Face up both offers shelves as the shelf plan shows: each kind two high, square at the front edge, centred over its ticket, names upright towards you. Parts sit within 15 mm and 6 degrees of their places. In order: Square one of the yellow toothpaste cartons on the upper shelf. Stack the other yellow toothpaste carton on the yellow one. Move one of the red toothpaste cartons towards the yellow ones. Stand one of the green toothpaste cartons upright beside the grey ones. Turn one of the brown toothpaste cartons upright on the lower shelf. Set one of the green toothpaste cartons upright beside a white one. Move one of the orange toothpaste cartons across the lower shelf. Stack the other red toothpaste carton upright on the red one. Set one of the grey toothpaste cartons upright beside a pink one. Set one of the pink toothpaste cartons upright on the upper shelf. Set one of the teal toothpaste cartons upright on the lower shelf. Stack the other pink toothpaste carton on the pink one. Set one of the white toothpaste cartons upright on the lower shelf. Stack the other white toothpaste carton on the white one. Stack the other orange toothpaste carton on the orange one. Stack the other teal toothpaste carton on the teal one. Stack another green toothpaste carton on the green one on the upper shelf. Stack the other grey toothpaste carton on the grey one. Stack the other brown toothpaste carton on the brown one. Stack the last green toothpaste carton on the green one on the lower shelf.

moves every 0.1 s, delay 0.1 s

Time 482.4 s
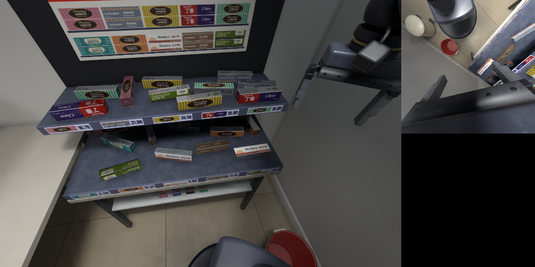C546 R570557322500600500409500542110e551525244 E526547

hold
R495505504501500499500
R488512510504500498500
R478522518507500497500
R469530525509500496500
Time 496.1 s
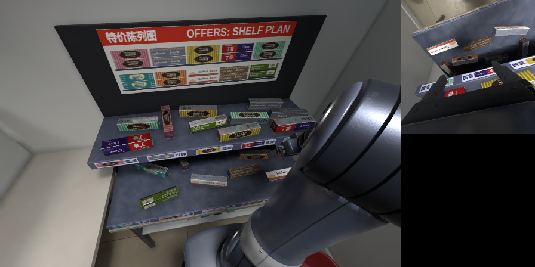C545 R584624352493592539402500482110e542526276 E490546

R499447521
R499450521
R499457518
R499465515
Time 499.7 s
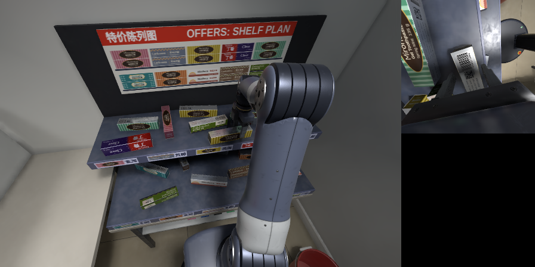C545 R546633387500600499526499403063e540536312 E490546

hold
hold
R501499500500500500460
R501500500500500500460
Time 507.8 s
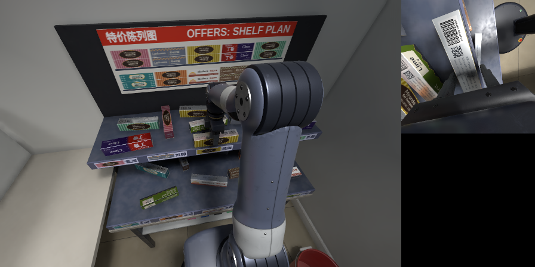C545 R517633376500600499518499402057e530533304 E490546

R492481509500502500539
R488485522500503500500
R485489535500503500500
R483492545500504500500
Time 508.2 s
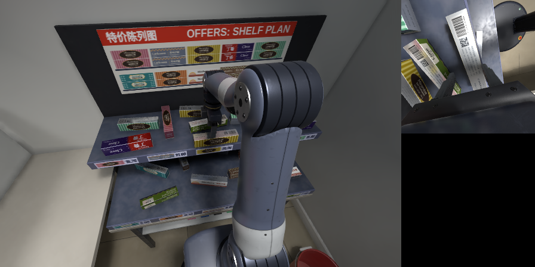C545 R514624381500600499515499401069e529533306 E490546

R482493550500505500500
R482493551500504500500
R484494547501504501500
R487495539501504501500
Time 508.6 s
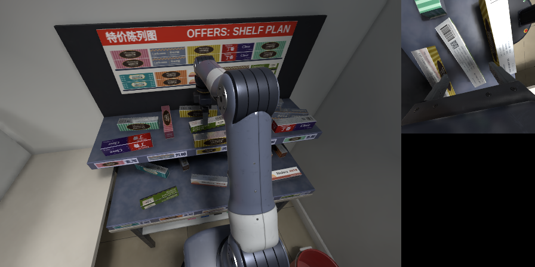C545 R505621402500600499509499400096e524544323 E490546

R490496532
R492497523501502500500
R495497516
R497497508
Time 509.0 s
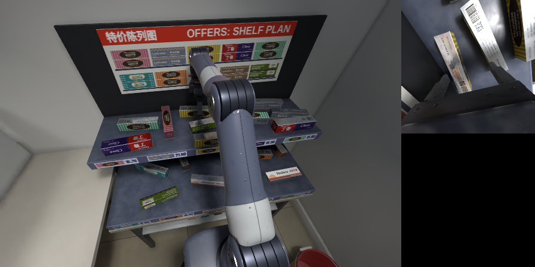C545 R500619417500600499505499400096e521556335 E490546

R500499502
hold
hold
hold
R500510499
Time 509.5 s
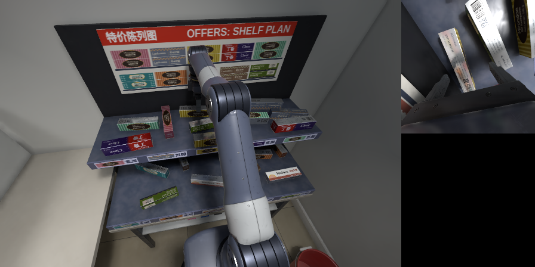C545 R499619419500600500504500400096e520558337 E490546

R500521498
R501526498
R501525499
R501523499
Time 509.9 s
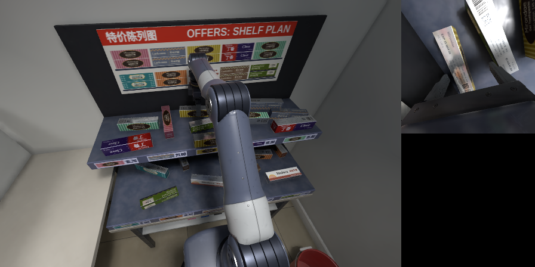C545 R499626419500600500504500400096e520559338 E490546

R501518499
R501509499
R501502499
hold
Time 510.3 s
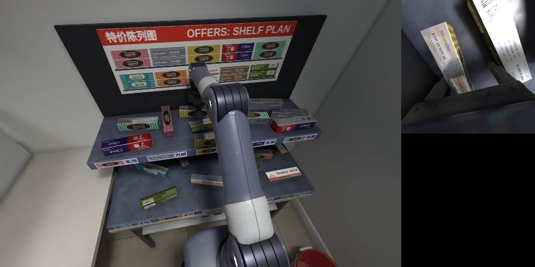C545 R499634419500600500504500400096e520560339 E490546

R500499499500500500460
R500499499500500500460
R501500499500500500460
R501499499500500500460
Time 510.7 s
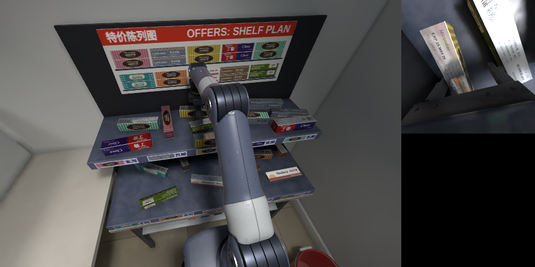C545 R499635419500600500504500400092e520560339 E490546

R501499499500500500460
R501499499500500500460
R501499499500500500460
R501499499500500500460
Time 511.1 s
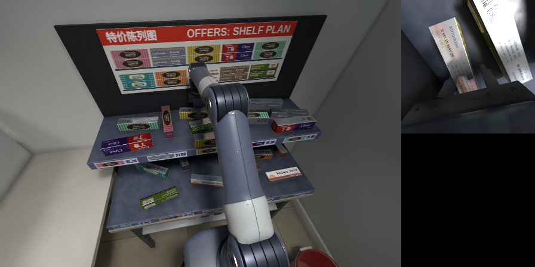C545 R499635419500600499504499400052e520560339 E490546

R500499499500500500460
R500499499500500500490
R501499499500500500490
R501499499500500500490
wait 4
R501489498500503499500
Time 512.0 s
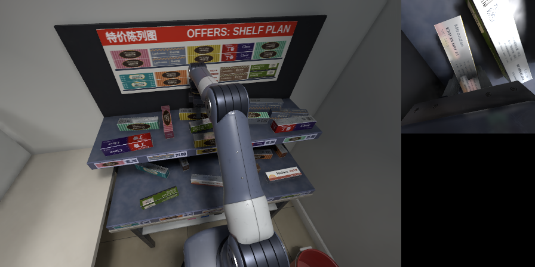C545 R499634419500600499504499400039e520560339 E490546

R502478496500506498500
R504471494501512496500
R507470491501520493500
R508472486501529493500
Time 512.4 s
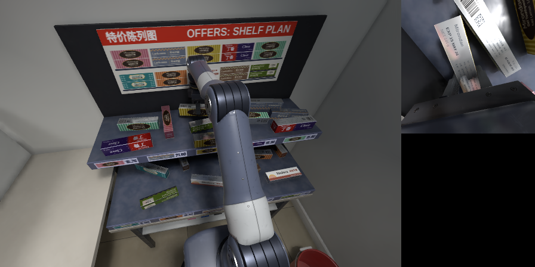C545 R500626417505600500490500400039e519558337 E490546

R509474482502536494500
R510481478504542496500
R510486476505546498500
R510490475505547499500
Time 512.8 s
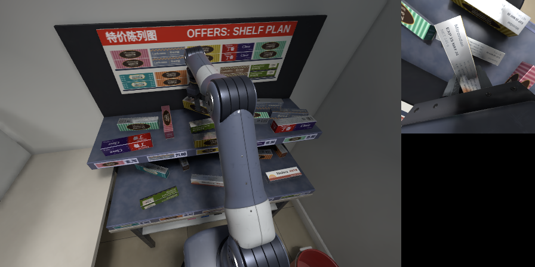C545 R504616409512599499438507422039e520551330 E490546

R511493475505548500500
R511496475506548501500
R510497475505547502500
R510498474505548503500
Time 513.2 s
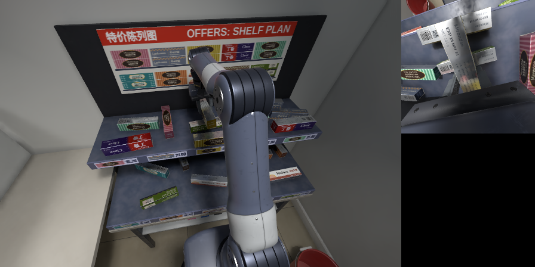C545 R509614399511599499402510483039e523543320 E490546

R510499475504548503500
R510500475504548502500
R509501475503547502500
R508502477502543503500
